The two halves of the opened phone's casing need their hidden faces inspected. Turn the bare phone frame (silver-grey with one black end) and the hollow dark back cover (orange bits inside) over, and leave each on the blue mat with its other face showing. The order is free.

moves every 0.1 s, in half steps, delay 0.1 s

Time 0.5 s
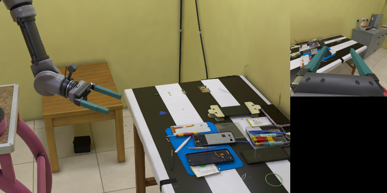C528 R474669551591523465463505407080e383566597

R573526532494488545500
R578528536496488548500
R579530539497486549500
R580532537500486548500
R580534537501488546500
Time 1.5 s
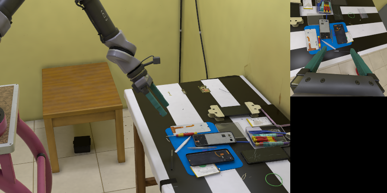C528 R518689572555581482490485402080e433554570

R587546542512484522500e630538404
R584548543514484519500e619554406
R573546538514486512500
R559542531514488508500
R542536524510488506500
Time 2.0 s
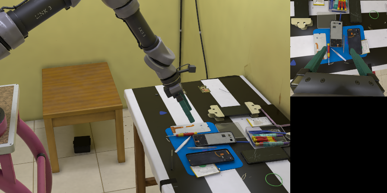C528 R541702583543590500505498400080e462568548

R530528517507490505500
R519520512506494502500
R510512508
R503506503
R499502502500498500500
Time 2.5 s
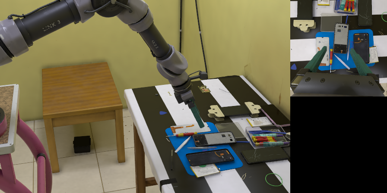C528 R545707585541591505509501400080e469575543

hold
hold
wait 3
R496494500
hold
hold
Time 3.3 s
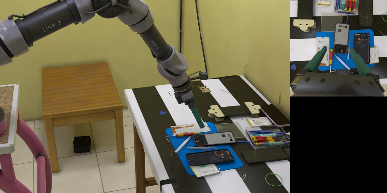C528 R545707585541591505510501401080e469575543

R498500499
R500510496
R502522494503500499500
R504538491
R503548488503500499500
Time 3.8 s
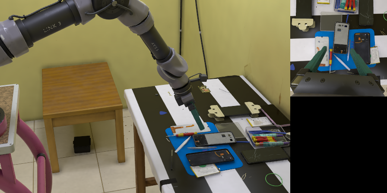C528 R546711584541591506510502401080e470579543

R501546492
R502536496501500498500
R501524498
R499512497503500499500
R499506497
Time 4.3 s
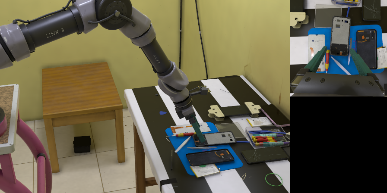C528 R547721583542591507510503401080e471586546

R498500499
hold
hold
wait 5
R500504500499500497500
R504512500
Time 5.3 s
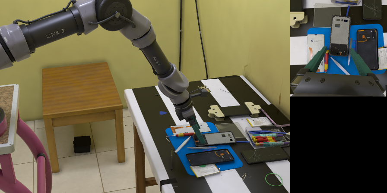C528 R547722582542590507510504401080e470587547

R504514502
R505512498
R502510501
R502506501
R502502501
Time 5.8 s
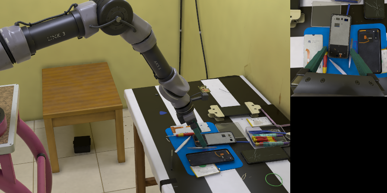C528 R548726583543590507510503401080e471591547

R500502500
hold
hold
R500500500500500500497
hold
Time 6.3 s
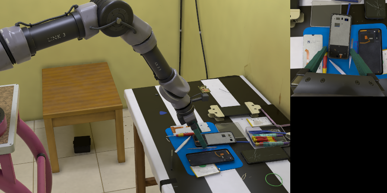C528 R548727583543590507510503401080e471592547

R498500499500500500497
R498500499502500501497
R497500501502500501497
hold
R497500501500500500497
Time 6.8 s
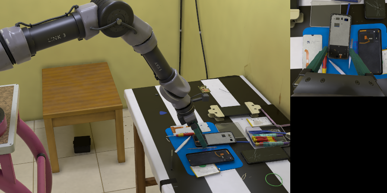C528 R548727583543590506510502401074e472592547

hold
R497498501502500501497
R497498501502500501497
R497500501500500500497
R497500501501500498497
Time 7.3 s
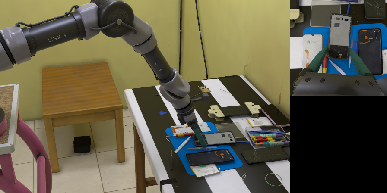C528 R548727583543590506510502401074e472592547

R497498501503500499497
R497498501502500501500
hold
R500500500500500500497
R500500500500500500497
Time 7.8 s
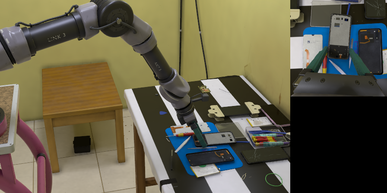C528 R548727583543590507510503401074e471592547

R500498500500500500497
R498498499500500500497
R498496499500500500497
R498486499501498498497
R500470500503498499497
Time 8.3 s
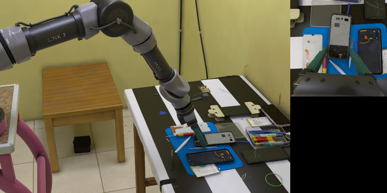C528 R548726583543590507510502401074e471591548

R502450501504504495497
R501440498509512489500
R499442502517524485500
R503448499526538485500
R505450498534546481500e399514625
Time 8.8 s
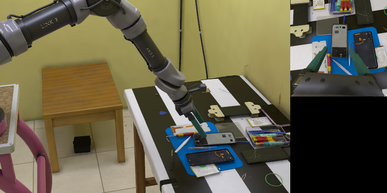C528 R549713582553584510494516401071e457582565

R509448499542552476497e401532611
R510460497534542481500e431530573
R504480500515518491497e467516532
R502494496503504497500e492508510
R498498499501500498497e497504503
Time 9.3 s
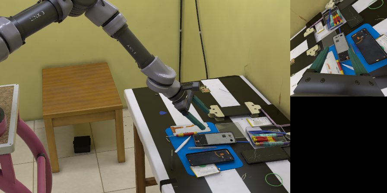C528 R550705582565575512471539413065e442587581

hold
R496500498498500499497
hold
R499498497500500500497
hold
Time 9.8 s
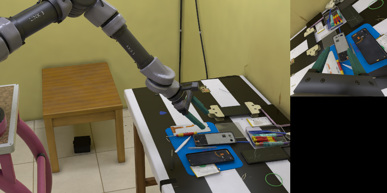C528 R550705582566574512472539413056e442587581

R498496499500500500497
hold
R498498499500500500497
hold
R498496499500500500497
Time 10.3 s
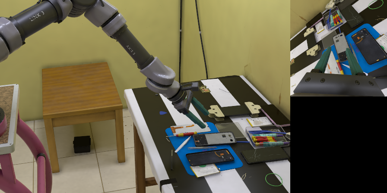C528 R550706582566575512471539413050e442587581

R498498499497498501530
R496508500494492504500
R493520501488484508500
R491534501479476513500
R489542500473470517500
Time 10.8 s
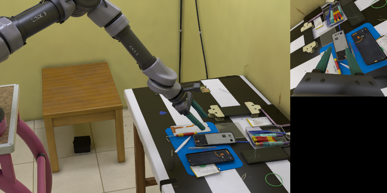C528 R549712582558581511482526405079e448586576

R487544499473466519500
R489540500476468516500
R494528500481472514500
R496520500485478511500
R498512499488486508500
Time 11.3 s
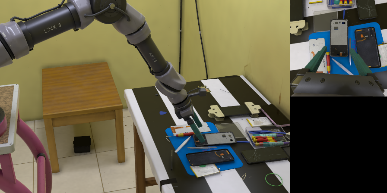C528 R548721582545589507503506400080e469586549

R493510501493492506500
hold
R497498501500498500500
R497498501
hold
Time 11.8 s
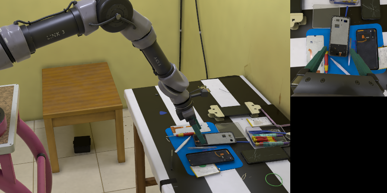C528 R547722583543590506507503400080e471587545

hold
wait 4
R502504501
R504510502500502500500
R504512502
R502510501
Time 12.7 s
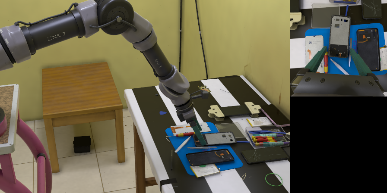C528 R548725583543590506507503400080e472590545

R500510500
R502506501
R502502501
R500502500
hold
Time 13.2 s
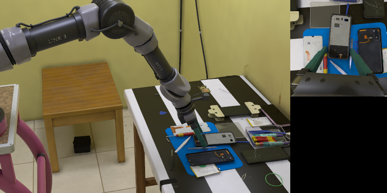C528 R549727583543590505507503400080e473592545

hold
R497500501500500500497
R497500501502500501497
hold
hold
R497500501500500500497
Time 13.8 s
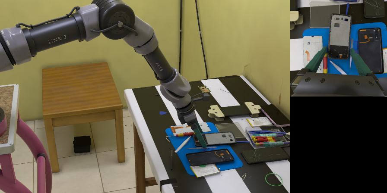C528 R549727583542590506507503400077e473592545

hold
R498498499500500500497
hold
R498498499502500501497
R498498499502500501497
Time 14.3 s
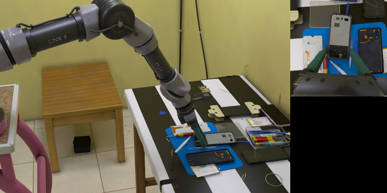C528 R549727583542590505507503400074e473593545

R498498499500500500497
R497498501501500498497
R497498501501500498497
hold
R500496500
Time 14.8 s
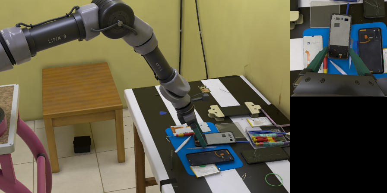C528 R548727583543590505507503400074e472592546

R500486500500498500497
R500470500501498498497
R500450500505504493497
R502438501509510489497
R503444499514520486497
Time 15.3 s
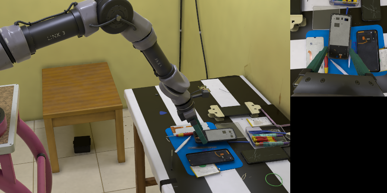C528 R549719583546589507505505400074e468584550

R502456496521532487497
R503456499526538485497e400508628
R504454500534544481497e395530624
R509452499542550476497e402544607
R510454497549552475497
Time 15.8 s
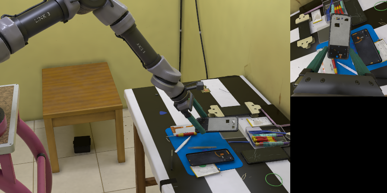C528 R550708583561579510475531408074e443587580

R510460497556552473497
R510466497561548473500
R508472497564546475500
R508476497567542478500
R508480497571538479500
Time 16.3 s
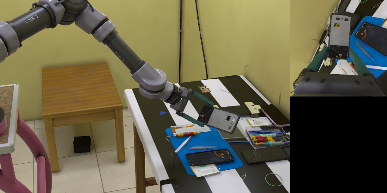C528 R552699583582555515455579459074e431598591

R508482497575534481500
R508484497574528483500
R507488499577524486500
R506488500578520489500
R506488500579516491500
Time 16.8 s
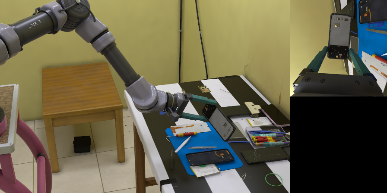C528 R555695582594528520466588534074e437602588

R507490503582512495500
R507492503582510501500
R506494502580506505500e546498462
R505494504576504510500e541494463
R503496503567502515497
